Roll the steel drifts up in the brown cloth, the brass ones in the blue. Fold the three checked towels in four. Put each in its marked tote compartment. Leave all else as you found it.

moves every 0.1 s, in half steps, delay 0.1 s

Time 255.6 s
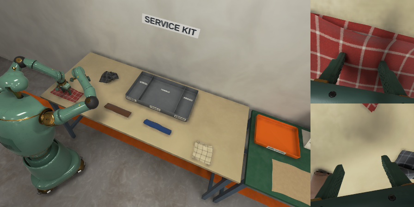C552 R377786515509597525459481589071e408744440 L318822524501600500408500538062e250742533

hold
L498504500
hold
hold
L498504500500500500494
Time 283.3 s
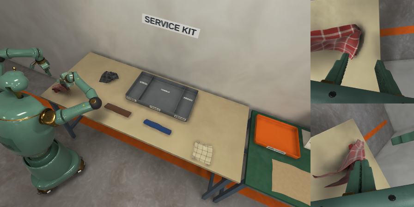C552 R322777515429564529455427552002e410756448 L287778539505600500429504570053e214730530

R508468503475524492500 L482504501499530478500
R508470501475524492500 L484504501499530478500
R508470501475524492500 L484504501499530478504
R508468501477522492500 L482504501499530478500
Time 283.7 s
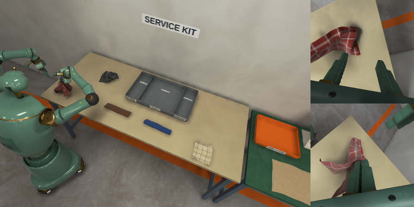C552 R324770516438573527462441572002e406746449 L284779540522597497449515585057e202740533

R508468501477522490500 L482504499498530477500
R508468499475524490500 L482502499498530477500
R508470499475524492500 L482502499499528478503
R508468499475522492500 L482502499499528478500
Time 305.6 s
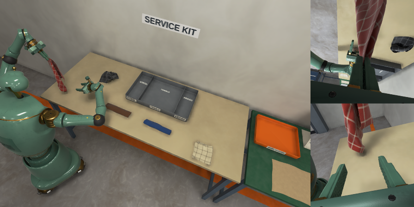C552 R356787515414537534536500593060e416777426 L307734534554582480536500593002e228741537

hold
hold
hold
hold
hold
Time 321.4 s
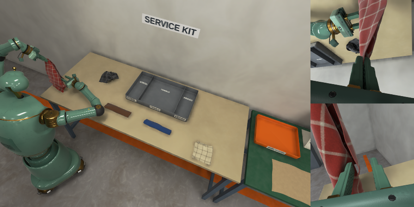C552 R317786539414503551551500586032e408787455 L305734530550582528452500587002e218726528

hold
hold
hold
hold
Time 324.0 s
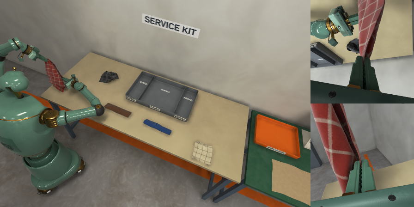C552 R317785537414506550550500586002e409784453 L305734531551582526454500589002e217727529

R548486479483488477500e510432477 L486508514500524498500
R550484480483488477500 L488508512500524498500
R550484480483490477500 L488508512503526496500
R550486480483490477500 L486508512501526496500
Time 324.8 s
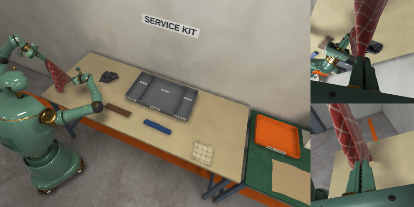C552 R337778528417545533539505592002e412762445 L299737537562578506491499600002e211742537

R520460489496498463500 L484512514505522497500
R522460487494498463500 L486512514503522494500e494534511
R522458487494498463500 L484512514503524494500e498536512
R520456489495498465500 L484512514505524497500
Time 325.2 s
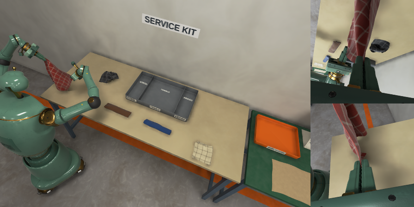C552 R342770526432567529538498593002e408749446 L296740540565576498508496600002e209750539

R520458489495498465500 L484512512505522497500
R516464490493500465500 L491512509505516497500
R509468495491502464500e455434513 L493512505502512498500
R505470497490502464500e451436517 L495512503502510500500
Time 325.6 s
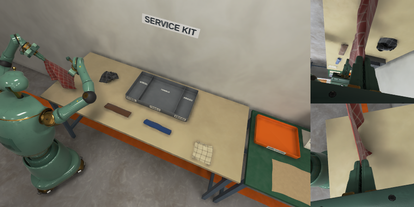C552 R347761524451584525536493593002e402737448 L293743543566574490523493597002e208756541

R505470497490502464500e452450525 L495512503502510500500
R507470497490502464500e453460527 L498512502502510500500
R507470497490502464500e452462525 L498514502502510500500
R505466495489502466500e448460522 L495512503502508498500
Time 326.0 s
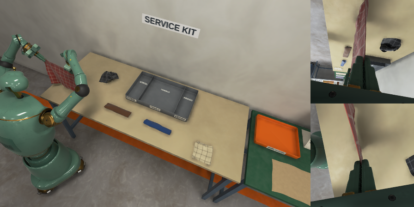C552 R348755523475595519536491593002e392726452 L292746544566574486531491595002e208758541

R505468495491502468500e449464518 L495510503502508498500
R502480498495502479500e468478511 L498506502
hold
R502500498
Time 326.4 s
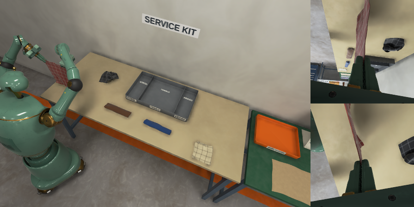C552 R349749523496599513536490593002e382719456 L292748545565574483536490593002e208761542

hold
hold
hold
L498498498
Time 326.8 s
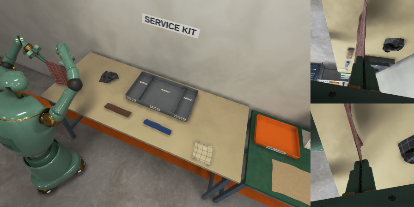C552 R349749523497599513536489593002e382719456 L292749545565574483535490593002e208761542

hold
hold
hold
hold
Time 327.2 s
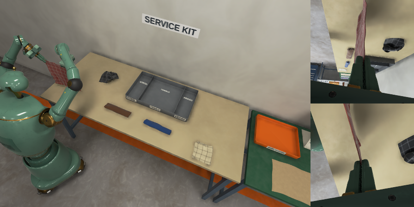C552 R349749523497599513536489593002e382719456 L292748545565574483535490593002e208761542

hold
hold
hold
hold
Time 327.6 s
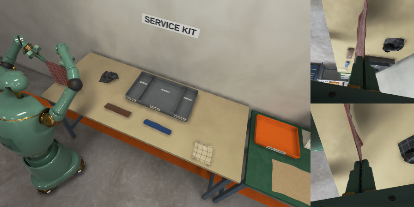C552 R349749523497599513536489593002e382719456 L292748545565574483535490593002e208761542

hold
hold
hold
hold
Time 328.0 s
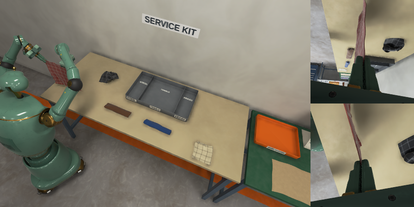C552 R349749523497599513536489593002e382719456 L292748545565574483535490593002e208761542

hold
hold
hold
hold
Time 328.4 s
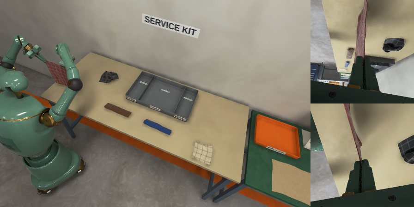C552 R349749523497599513536489593002e382719456 L292748545565574483535490593002e208761542

hold
hold
hold
R491502470496500499500e511508496 L488502472497500504500
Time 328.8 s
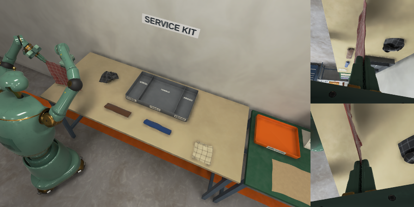C552 R349749523497599513536489593002e382719456 L292748545565574483535490593002e208761542

R480504444492500501500e523516494 L478506446495500505500
R476504433490500500500e524516492 L474506435493502505500
R474506433488500500500e518510489 L472506433491502505500
R476508435488500500500 L472508435491502507500
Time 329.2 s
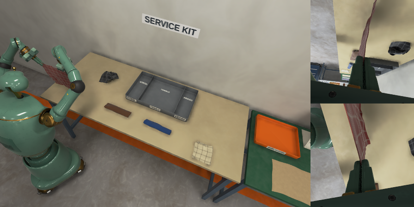C552 R345750512496600508536494593002e386721455 L288750534563575480536494593002e204761541

R476506435490500500500 L474506435491500507500
R476504433490500500500 L474506433491500507500
R477506438490500500500e515512496 L477506442491500505500
R487514468492500501500e515520508 L486514472495502503500
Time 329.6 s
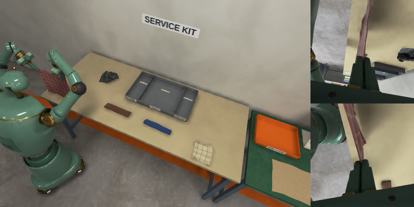C552 R340752498496600501536501593002e389722451 L282752520560576476535501594002e198760539

R500522500 L500522500497502504500
R507526517 L506526515
R509524520500498500500 L507524519
R510520526502498498500 L508522526502500498500
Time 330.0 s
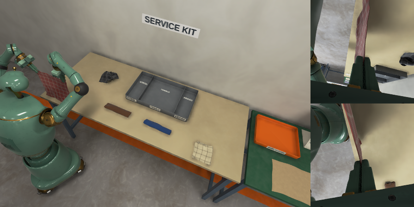C552 R340756499495600498536504593002e391726453 L283756521559577474536504593002e196762539

R513520534505500497500 L511520534506500499500
R514522539507500497500 L512520538506500499500
R516520537507500497500 L514518539506500499500
R516520537507500497500 L514518539506500499500
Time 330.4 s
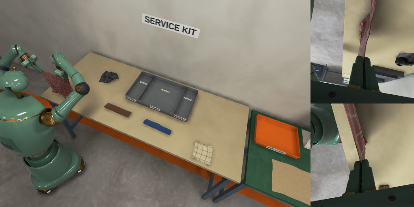C552 R343761506497600501536500593002e392728456 L285761528560577477536500593002e198766540

R514520539507500497500 L514518539507500497500
R514520539507500497500 L512518538507500497500
R514518537507498497500 L512518538506500499500
R515518535507500497500 L512518536506500499500
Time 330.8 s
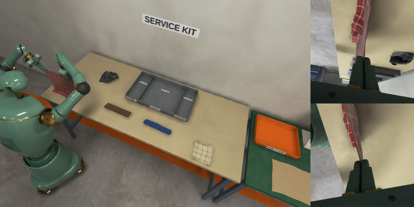C552 R346765515498600505536496593002e392730459 L289765537561576480536496593002e200770541

R516520537507500497500 L512520536506500499500
R514520537 L512518536507500497500
R514520537507500497500 L512518536507500497500
R514520537507500497500 L512518538506498499500
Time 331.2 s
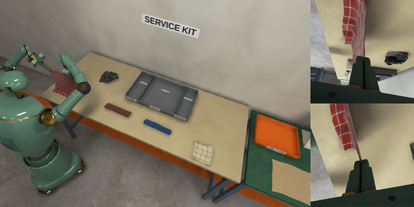C552 R349769523499600509536492593002e392733462 L292770545562576483536491593002e203774542

R514518537507500497500 L512518536506498499500
R514520537507500497500 L512520536506500499500
R515522535507500497500 L512522536507500497500
R515522535509498497500 L513522534509500497500
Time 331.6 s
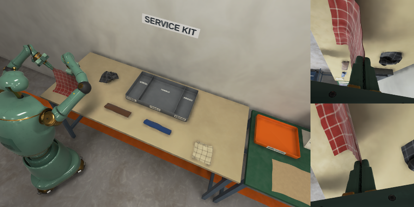C552 R352774531501599513536487592002e391735465 L295774553563576486536487592002e206777543

R515522535509498495500 L513520534509500497500
R513522534507500495500 L510522536509500497500
R513524534507500497500 L510522536509498497500
R514524537509500497500 L512522536506498499500
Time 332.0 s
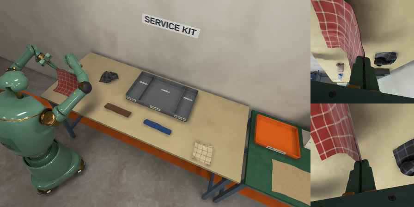C552 R355779539503598518535482592002e391738468 L298779561565575490536481591002e209781543

R515522535509500497500 L513520534506500499500e522522501
R513520532507500497500 L511520532509500497500e520524499
R511520530507500497500 L509520532509500497500e514520498
R511518530509500495500 L509518530509500497500
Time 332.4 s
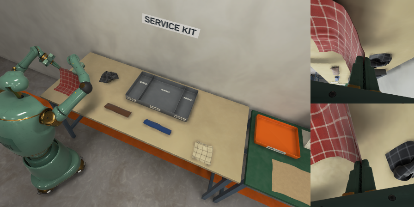C552 R358784546505597523535477591002e390742471 L301784568566574494535476591002e213786543

R513520530509500495500 L511518530509498497500
R511518530509500497500 L511518530509498497500
R510518528509500497500 L510518528509500497500
R507510517 L505510517
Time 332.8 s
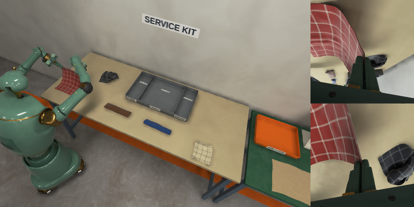C552 R361788553507596528535471589002e390745474 L303788575568573498535471589002e216789543

L501502506
hold
hold
hold
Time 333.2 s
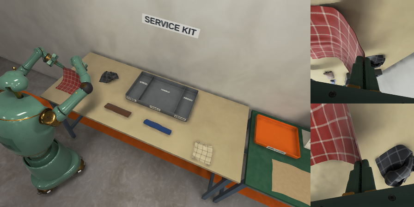C552 R361789554507595530534469589002e390746474 L304789576568573499534469589002e218790543

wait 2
R495500483 L494500485
R491502468 L490502472
R490502460 L487502466
R488504460 L487504466
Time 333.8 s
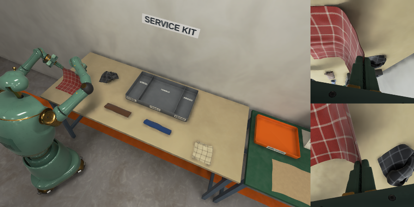C552 R360789551507595530534469589002e392746473 L303790574568573499534469589002e215791542

R488506462502500498500 L488508464504500499500
R488508460507500497500 L488508462507500497500
R488508458509500495500 L486506459509500497500
R488508458509500495500 L486508459509500497500
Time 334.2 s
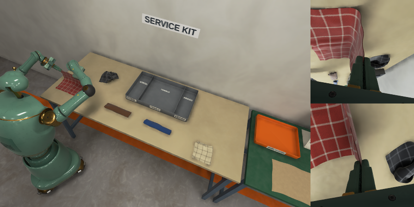C552 R357791543508594533534466588002e396747468 L301791566569572501534466588002e210794541

R488514460509500497500 L486514459509500497500
R488518460509500497500 L488518460511502496500
R490520460509500495500 L488520460511502496500
R490520460511500496500 L488522460511500496500
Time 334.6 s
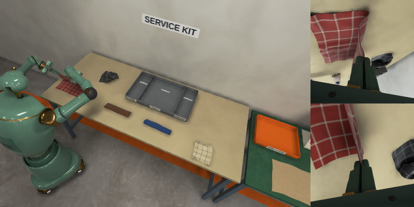C552 R355794534511591540533459585002e400748462 L298794558571570506533459585002e203799537

R490524464511500496500 L488524464511500496500e477534478
R491530466509500495500 L489528468511500496500
R491532468509500495500 L491532470511500498500
R493530470511500496500 L491530470511500498500
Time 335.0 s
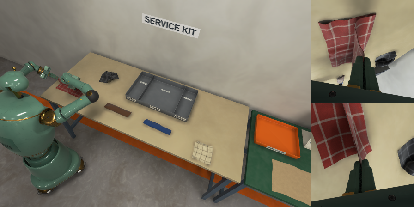C552 R353800527514587547531451582002e403751459 L296800550574567512531451582002e198806533

R494532473511500496500 L492532472511500498500
R496534477509500495500 L493532479509500497500
R495534481507500497500 L495534481509500497500
R497532481507502497500 L495532483509500497500
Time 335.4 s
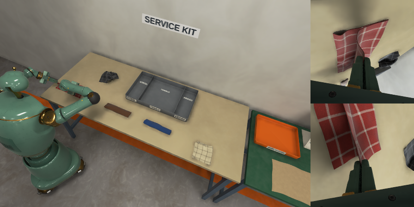C552 R351807521516583553530444578002e405754458 L294807544575564516530445578002e193812527

R498526486507502497500 L496526487508498499500
R498522489507500497500 L495522491508496503500
R499520494 L497520493507494505500
R499520494504500499500 L497520495509494506500
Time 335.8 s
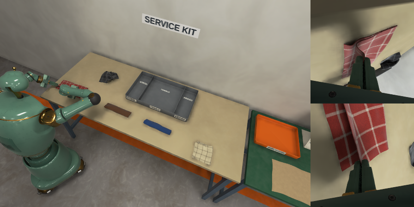C552 R350813518518580557529440575002e405757458 L293814541575563521529440575002e191817523

R499520494504500499500 L497520495509494507500
R499518494505500497500 L497518495507494505500e507514493
R499510496 L498510498504496503500e505512493
hold
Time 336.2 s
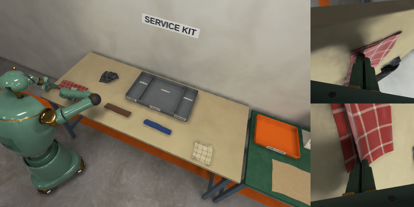C552 R350818517519578560528437573002e405760459 L293818541571564528528437573002e192820521

hold
hold
hold
R504496503498500500510 L500498502500498502510
R505494507496500501520 L501494506499498504520
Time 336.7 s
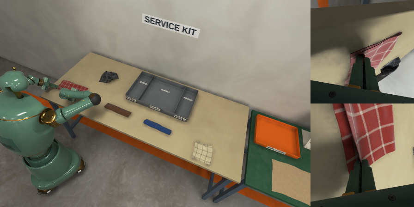C552 R350818517519578560528437573002e405760460 L293818540571564529528437572002e192821521

R503492509 L503492507499498506500
R501494506496500501500 L501498504497496508503
R499494496485502504500 L497496495490494513500
R495494483476502508504 L490494484483492520500
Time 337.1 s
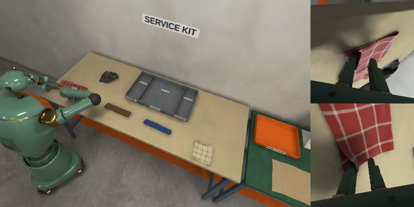C552 R351817519518580558528440575022e405759459 L293817542568567530528439574024e194818524

R491494478472502510500 L487492480480490523500
R491492478470502507505 L487492480482490525506
R492482487472500508500 L490484486483492528500
R490472496476500508504 L495472495483492530505
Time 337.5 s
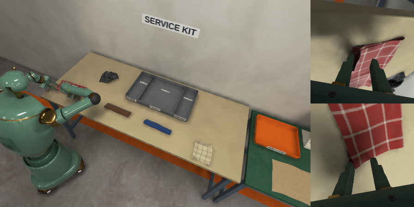C552 R349816515514590540533457584031e405757460 L291816538554581524532454583030e199808532

R492468499477500506500 L498466498485492532500
R492466501477500506505 L498466498485494532505
R492466501476500508500 L496466497485494530500
R492468499479500507500 L497468495485492528500
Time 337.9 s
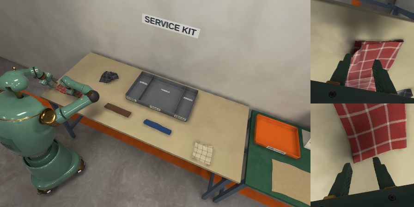C552 R347809514508597523535475591040e402753462 L290810537532593517536472589040e208789542

R494480499487502504500 L499480496491494517500
L498492498
R500500500500500500500
L500498500500502500500
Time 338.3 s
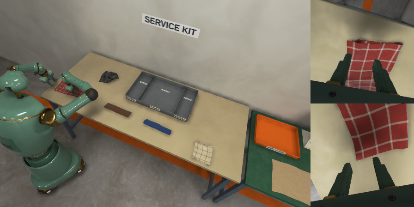C552 R346805514505599513536486592040e401751464 L290806537519598511535483592040e213778544

R500498498
hold
hold
L498500498
R507498491500496502500 L506500499500492500503
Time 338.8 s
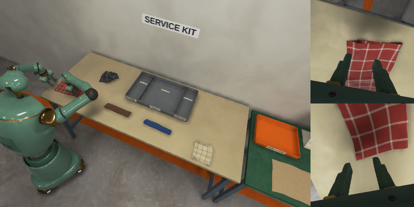C552 R346805514505599513536486592040e401751464 L290806537519598511536483592040e213778544

R518494478499490506500 L516500499496478501500
R527490468499486508503 L527500498493468503503e532484505
R530488464497484508500 L529500498491466503500
R530488466497484508500 L526500500491466503504
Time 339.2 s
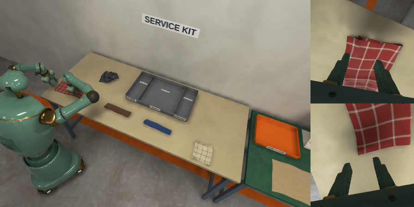C552 R350804510501599513530488595043e405752457 L293806537516598511522486596046e217775544

R530488466497484508500 L526500500494466501500
R530488464497484508504 L527500498494466501503
R530488466499484508500 L526500500491466503500
R528488466499486508500 L528500500491466503503
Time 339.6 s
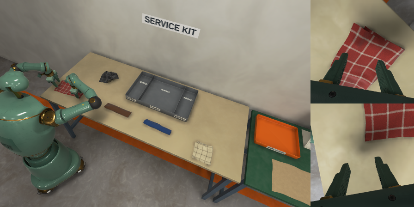C552 R356802503493599511519491598047e410754446 L299806537512599508497492600053e224771545

R530488466497486508500 L529500498494466501500
R530488464497484508503 L527498498494466501504
R530490464497484508500 L526500500494466501500e531490497
R525492468499484506500 L526502500494466501500e529494496
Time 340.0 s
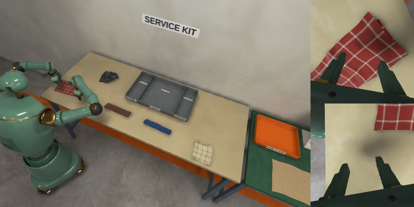C552 R363799496486599508508493599050e413757434 L305807537508600505471498596060e230766544

R520492475502482502500 L522508499496464501500e527494496
R518494478504482501503 L520512499498464502503
R515496480504482503500 L520514499498464502500
R516496478504482503500 L522512501498464502500
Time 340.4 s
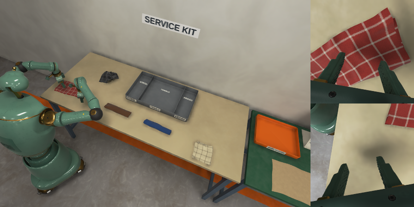C552 R368798490482598508495491599053e414760426 L310808537505600503446500584063e237765543

R516494478506482501500 L522512501498464502500
R518494478506482501504 L522514499498464500503
R515496480504482503500 L520514499500464500500
R515496480504482503500 L520512499500464502500
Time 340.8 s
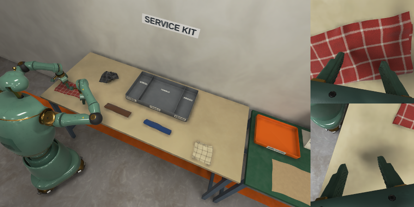C552 R372797485480598509481487597057e415762419 L316812538503600502425501566066e242763542

R516494478506482501500 L522512499498464502500
R516494478506482501503 L522512499498466502504
R516496478504480503500 L520514499498464502500
R513496484504484503500 L516514501498472500500
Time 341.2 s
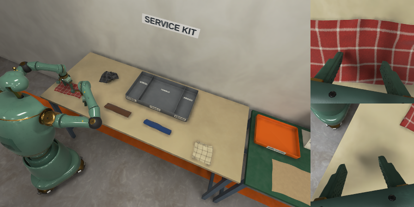C552 R375796481477597510468483593060e414765412 L320815538500600501410500544070e248761540

R506498491 L508512499
L500512500500498500500
L498512500
L500514498
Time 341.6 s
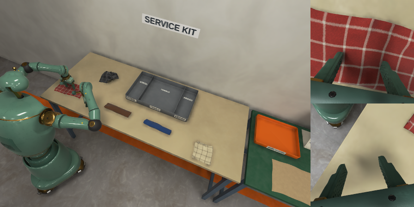C552 R377796479475596510462481590060e414767410 L323818538500600500405500532070e250762539

L500514498
L498512500
L498512500
L498510500
